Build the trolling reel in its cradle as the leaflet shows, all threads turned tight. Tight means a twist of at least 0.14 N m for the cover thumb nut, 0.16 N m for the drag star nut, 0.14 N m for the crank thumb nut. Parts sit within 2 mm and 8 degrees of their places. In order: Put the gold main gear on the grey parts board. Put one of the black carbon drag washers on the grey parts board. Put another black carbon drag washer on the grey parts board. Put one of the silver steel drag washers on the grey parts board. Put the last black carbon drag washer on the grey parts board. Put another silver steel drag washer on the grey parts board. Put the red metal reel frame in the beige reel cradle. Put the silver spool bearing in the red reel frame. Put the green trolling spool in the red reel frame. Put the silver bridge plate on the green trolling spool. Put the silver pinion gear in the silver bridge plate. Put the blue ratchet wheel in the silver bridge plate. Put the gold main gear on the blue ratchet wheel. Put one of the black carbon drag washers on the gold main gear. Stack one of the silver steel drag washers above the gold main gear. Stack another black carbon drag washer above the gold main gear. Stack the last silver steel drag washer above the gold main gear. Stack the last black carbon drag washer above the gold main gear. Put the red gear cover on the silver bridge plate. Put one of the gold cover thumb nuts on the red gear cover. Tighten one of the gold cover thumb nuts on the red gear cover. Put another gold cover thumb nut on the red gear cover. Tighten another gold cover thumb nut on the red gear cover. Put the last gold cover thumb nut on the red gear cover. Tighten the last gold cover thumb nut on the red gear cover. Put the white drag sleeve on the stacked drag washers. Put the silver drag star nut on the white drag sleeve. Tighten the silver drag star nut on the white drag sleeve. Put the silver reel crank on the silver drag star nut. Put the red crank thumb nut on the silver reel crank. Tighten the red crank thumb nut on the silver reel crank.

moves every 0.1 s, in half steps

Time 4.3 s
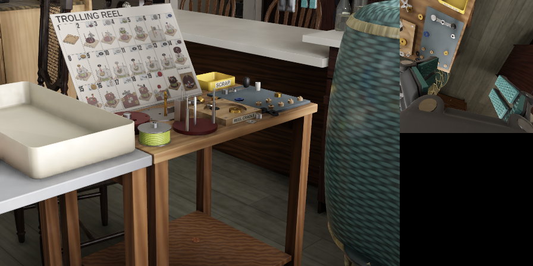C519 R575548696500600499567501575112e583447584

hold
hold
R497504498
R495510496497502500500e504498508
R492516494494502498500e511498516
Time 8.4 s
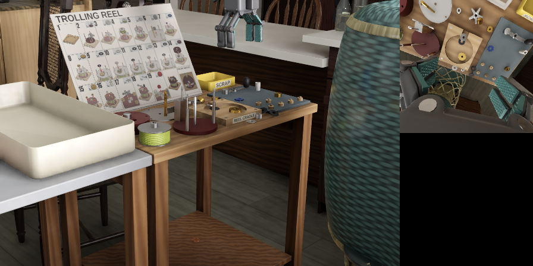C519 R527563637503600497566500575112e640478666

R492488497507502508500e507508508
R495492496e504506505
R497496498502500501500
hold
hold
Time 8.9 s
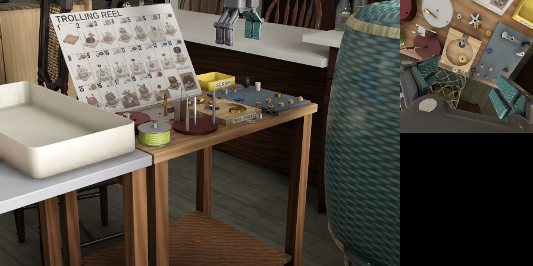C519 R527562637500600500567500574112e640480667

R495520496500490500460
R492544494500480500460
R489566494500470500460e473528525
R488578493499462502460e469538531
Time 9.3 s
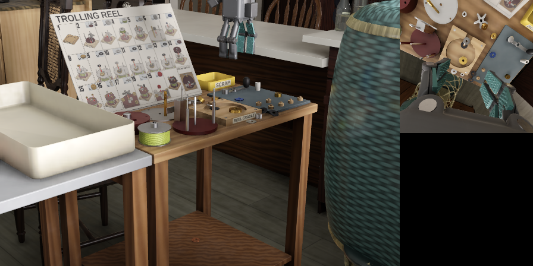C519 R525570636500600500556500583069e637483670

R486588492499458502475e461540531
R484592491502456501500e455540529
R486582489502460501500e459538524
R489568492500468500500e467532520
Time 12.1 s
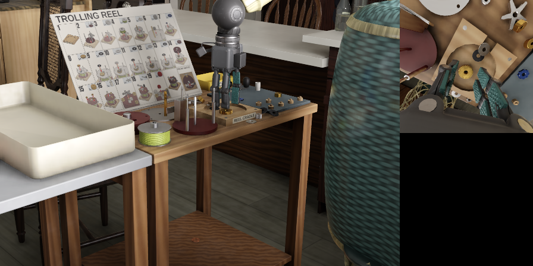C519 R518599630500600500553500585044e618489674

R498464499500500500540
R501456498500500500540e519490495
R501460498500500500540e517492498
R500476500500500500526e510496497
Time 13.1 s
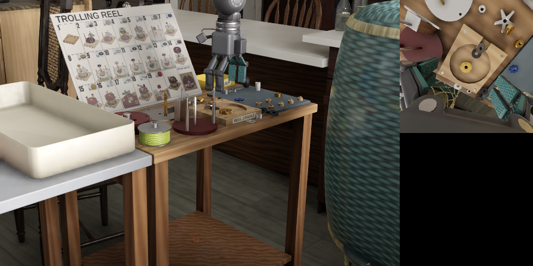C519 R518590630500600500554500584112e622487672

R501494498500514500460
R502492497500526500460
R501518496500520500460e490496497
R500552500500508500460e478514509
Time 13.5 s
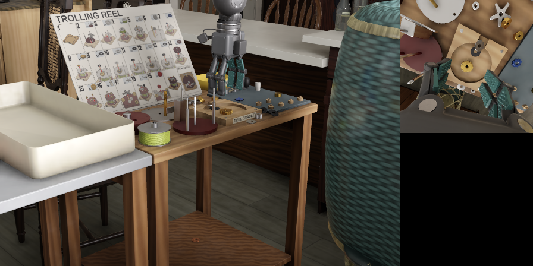C519 R519593629500600500564500577062e621485671

R500556503500502500467e478516509
R500536500e485510506
hold
R498504499
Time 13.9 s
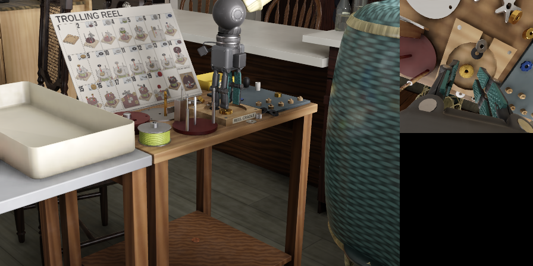C519 R519599629500600500564500577043e618488672

hold
hold
hold
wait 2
R500482500500500500540
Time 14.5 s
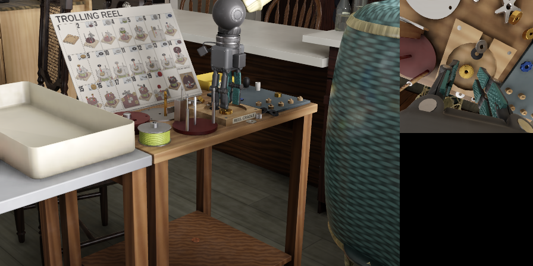C519 R519599629500600500564500577043e617488672

R500464500500500500540
R501456498500500500540
R501460498500500500540e516492495
R498474499500500500530e511498498
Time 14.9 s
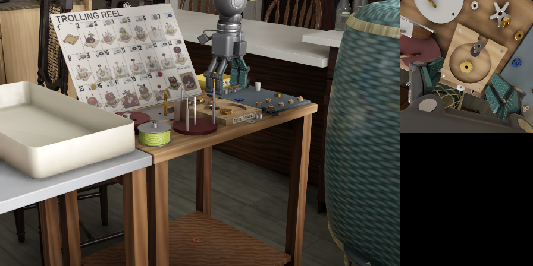C519 R519591629499600500564500577104e621485671

hold
R500500500
hold
hold
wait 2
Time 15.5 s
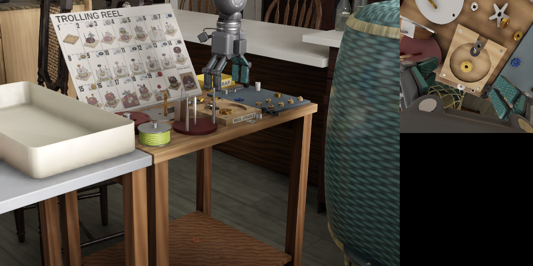C519 R519590629499600500564501577112e622485671

R500500500500500500460
R499504502500500500460
R499526502500500500460
R500546500501500498460
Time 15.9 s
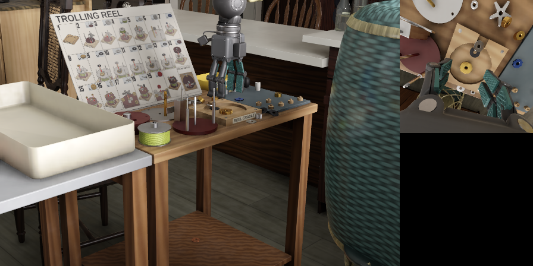C519 R519594629500600500564500577064e621486671

R500544500500500500471e481514508
R500528500e488514509
R501514498e495508504
hold
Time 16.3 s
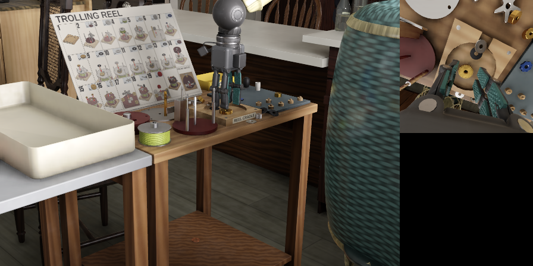C519 R519600629500600500564501577043e618488672

hold
hold
hold
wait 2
R500482500500500500540
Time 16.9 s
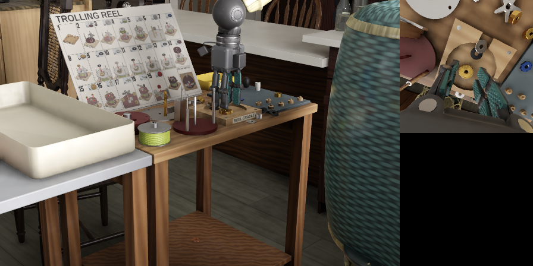C519 R519600629499600500564500577043e618488672

R500464500500500500540
R500456500500500500540
R498460499500500500540e514490495
R498474499501500498528e508496499
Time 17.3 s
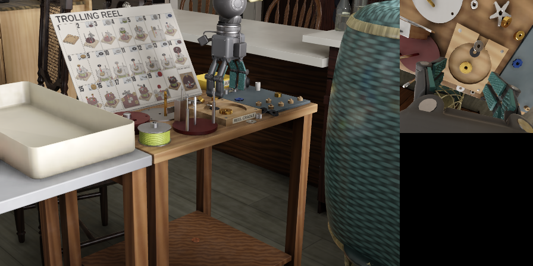C519 R519591630499600500564501577097e621485671

Re503498500
hold
R500500500
hold
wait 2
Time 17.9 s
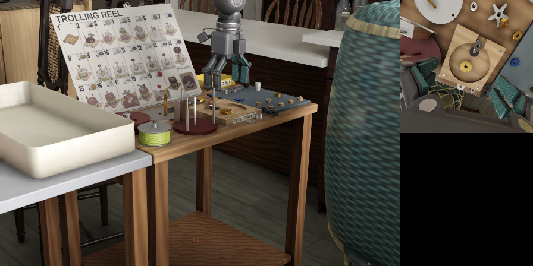C519 R519590629500600500564500577112e621485671

R501500498500500500460
R501504498500500500460
R500526500500500500460
R500546500500500500460
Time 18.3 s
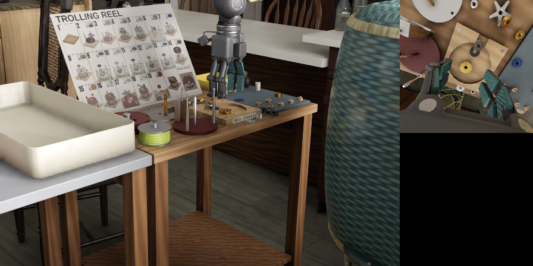C519 R519594629500600500564500577064e620485671

R498544499500500500471e483516509
R498528499
R501514498
hold
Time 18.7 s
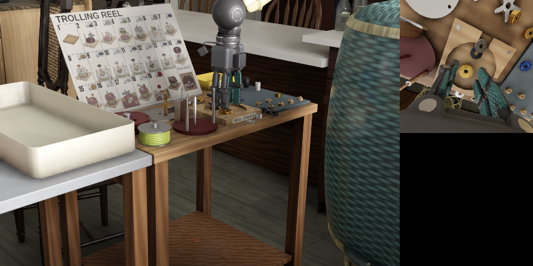C519 R519600629500600500564500577043e618488672

hold
hold
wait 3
R500482500500500500540
R500464500500500500540
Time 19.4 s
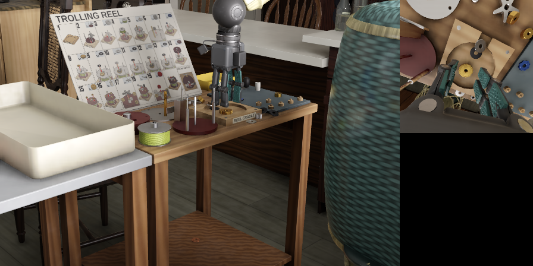C519 R519597629500600500564500577055e618487672

R498456499500500500540
R498460499500500500540e517492498
R500474500500500500525
hold
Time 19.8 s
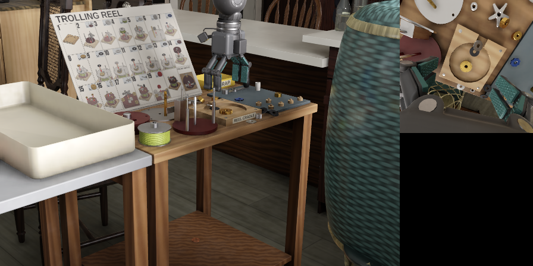C519 R519590629500600500564500577112e622485671

hold
hold
hold
hold
hold
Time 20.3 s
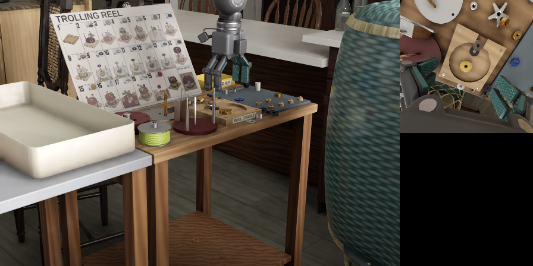C519 R519590629500600500564500577112e622485671

R498516499500500500460
R498532499500500500460
R498540499500500500460
R498534499500498500460
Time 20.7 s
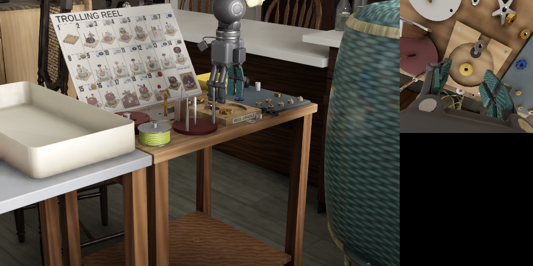C519 R519597629500600500564500577068e619486671

R500520500500498500472
hold
hold
hold
hold
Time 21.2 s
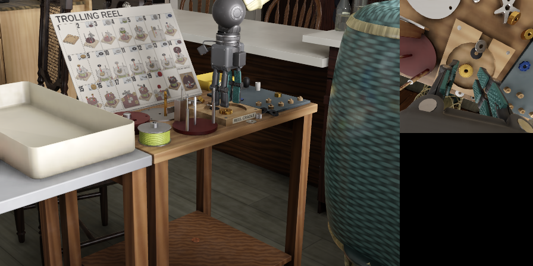C519 R519599629500600500564500577043e618487672

R500510500e498508506
R500518500e492510507
R500524500e491510506
R500522497e490506503
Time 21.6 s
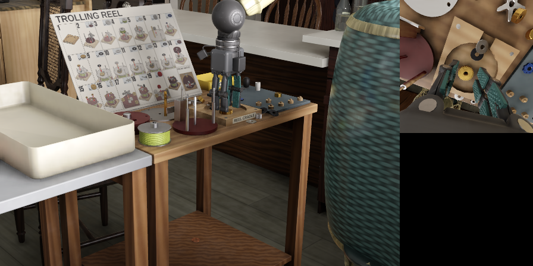C519 R519603629500600500564500577043e616488673

R500518497e490506503
R500512500
R500508500
hold
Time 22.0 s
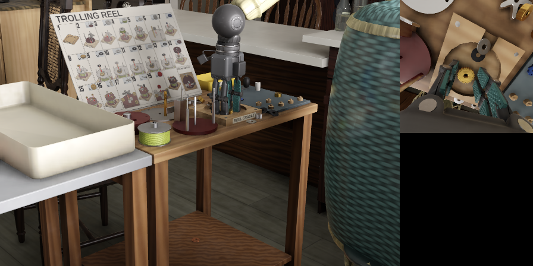C519 R519605629500600500564500577043e615489673

hold
R500502500
R500504500
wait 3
R500504500500500500490
R500504500500500500490
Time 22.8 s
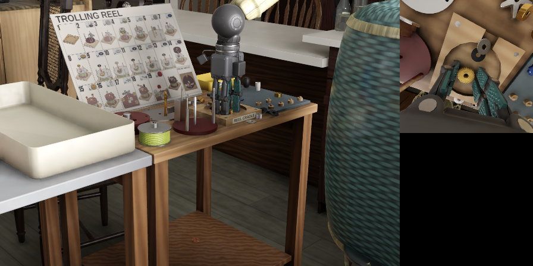C519 R519605629500600500564500577033e615490673

R500506500502500501490
R498506499502500501490
hold
hold
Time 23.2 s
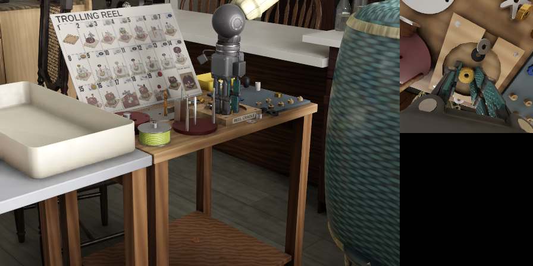C519 R519605629500600500564500577029e615489673

R500506500500500500492
hold
hold
R500488500
R502472501
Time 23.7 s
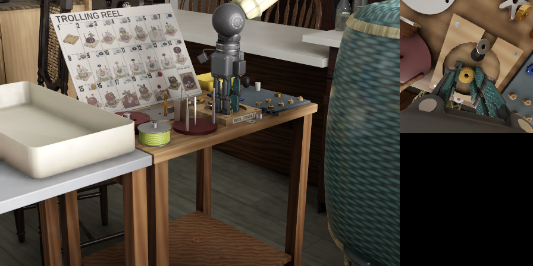C519 R519603630500600500564500577029e615489673

R509462514e535496504
R519464535e552504512
R534476561e570514521
R547488581e582524525
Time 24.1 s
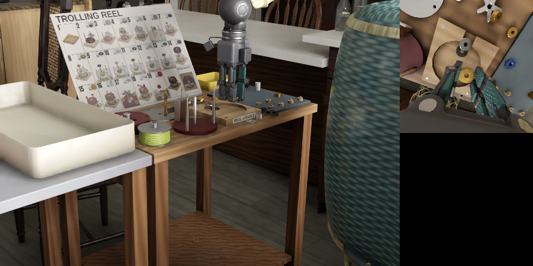C519 R524597639500600500564500577029e626490675

R550498589e585530524
R550506589e581532522
R549510588e575534520
R549512588e572536517
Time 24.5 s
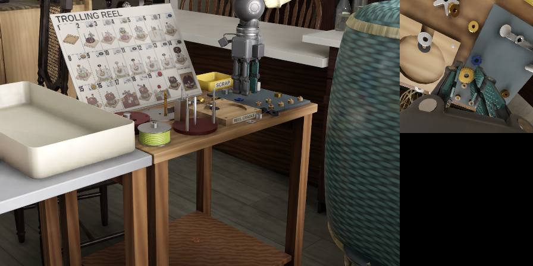C519 R535598658500600499564501577029e644497680

R543516576e560532513
R534516561e546528510
R521512541
R513508525
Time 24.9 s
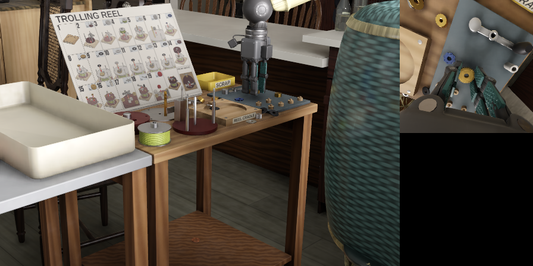C519 R542602670500600500564500577029e654503682

R506506512
hold
hold
R500498497
hold
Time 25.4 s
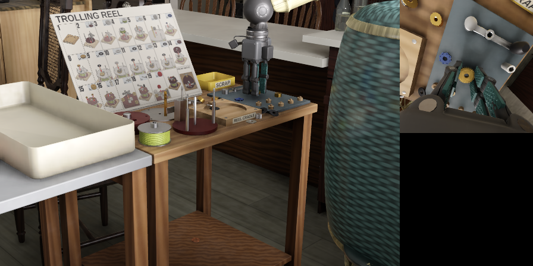C519 R542602671500600500564500577029e655504683

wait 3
R501500498
R503502500
R501506498
R500508500
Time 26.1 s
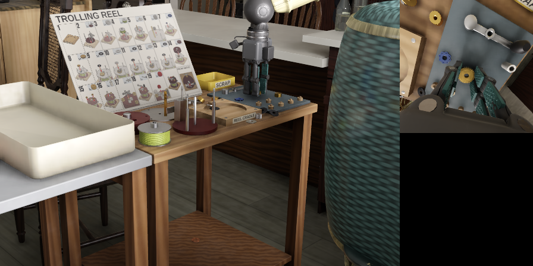C519 R543603671500600500564500577029e655504683

R500510500
R500508500
R500508497
R498508499
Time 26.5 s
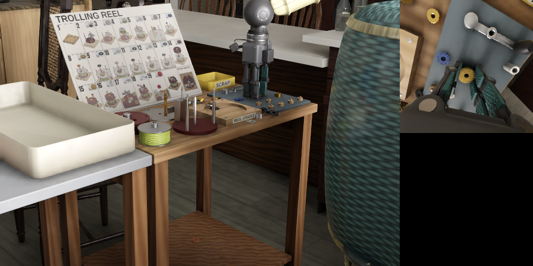C519 R543605671500600500564500577029e655504683

R500508500
R500506500
hold
R500500500
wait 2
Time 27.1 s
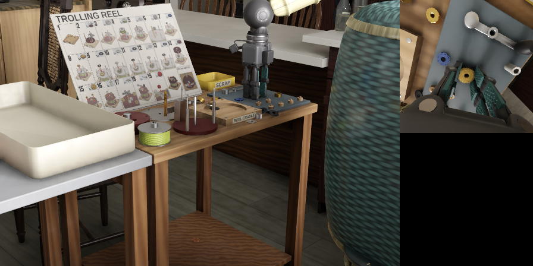C519 R543605671500600500564500577029e654504683

hold
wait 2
R500500500500500500510
R500500500500500500508
hold
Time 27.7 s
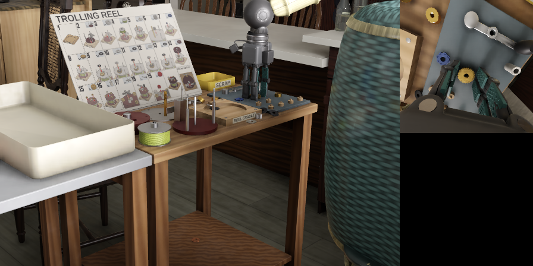C519 R543606671500600500564500577039e655504683

hold
hold
hold
hold
hold
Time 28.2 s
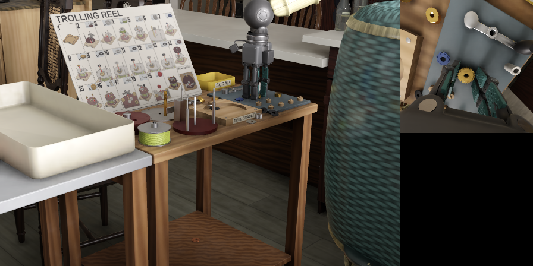C519 R543606671500600500564500577037e655504683

R498486499
R501472496502500501503
R507460478502504501500
R514460453500510500500
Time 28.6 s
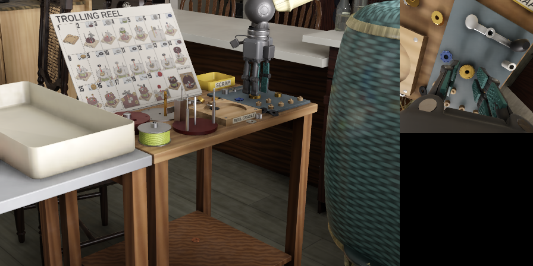C519 R543601669499600501565500576040e656502681

R522470419498518499500e513474483
R528486393498522499500e506472482
R533500381500524500500e497468480
R533510381500526500500e487464480
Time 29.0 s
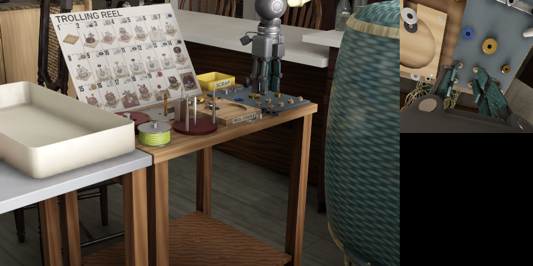C519 R549597649500600501575500566040e658496677

R529518396497522500500e481470483
R522520419497518500500e477474485
R515518444498512499500e479484491
R511512463498508499500
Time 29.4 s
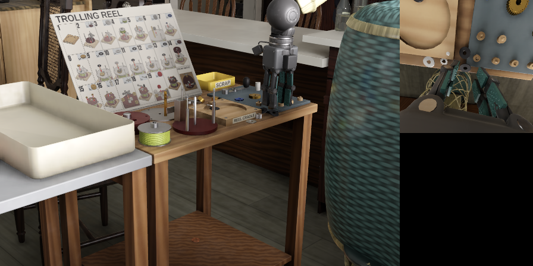C519 R554600631500600501584500555040e653489674

R505506481
hold
hold
hold
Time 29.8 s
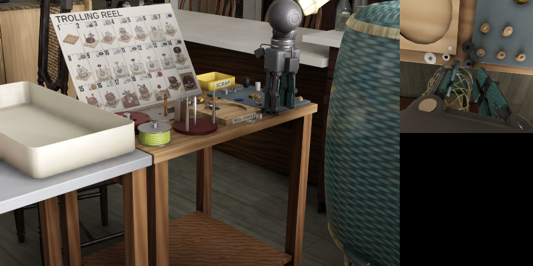C519 R554601628500600500584500554040e652489673

R500500500
hold
hold
R502504501500490500500
R504510501500480500500
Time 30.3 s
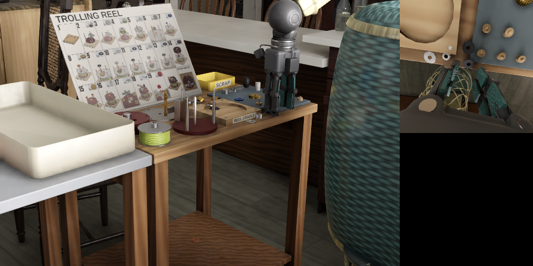C519 R555602629500600500582500558040e652489674

R503522500500484500500
R500530500
R500524500
R500514500
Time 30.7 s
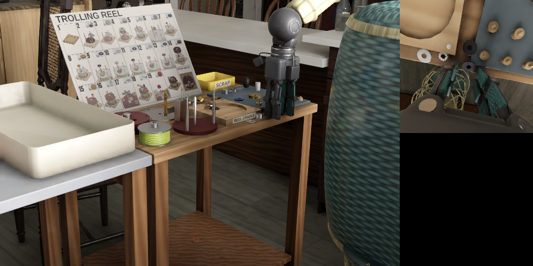C519 R555607629500600500579500562040e650491675

Re498508506
hold
hold
hold
R500500497500500500483
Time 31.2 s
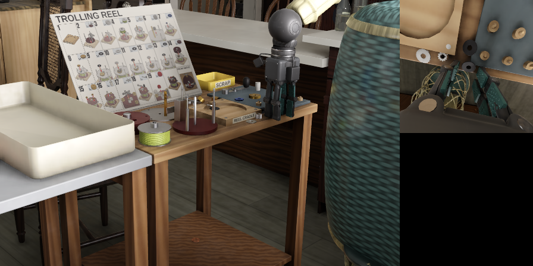C519 R555607629500600500579500562040e650492676

hold
hold
hold
hold
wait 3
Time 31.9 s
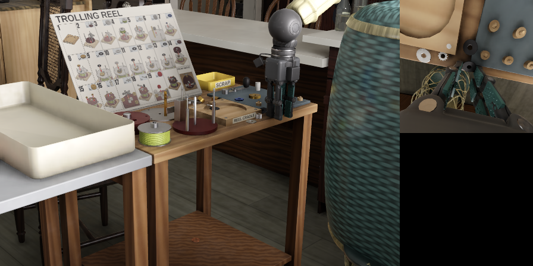C519 R555607629500600500579500562027e650492676

R500486500
R500472503498500499500
R505462514492500494500
R510462530484500488500
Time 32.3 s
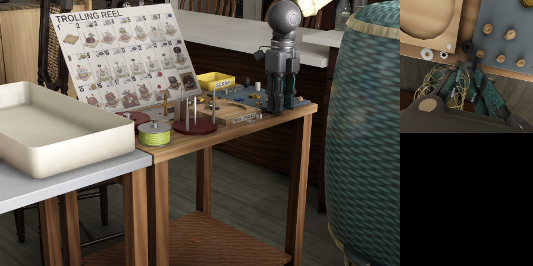C519 R556601631502600496579500562027e654492675

R515470549473500479500e536544522
R519482560468500473500e524554531
R519498557469500474500
R516506548474500478500
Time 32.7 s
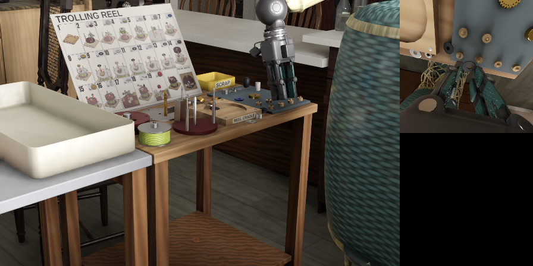C519 R560598642519595474579501561027e660501680

R512508534482500484500
R507508520490500490500
R503506510
hold
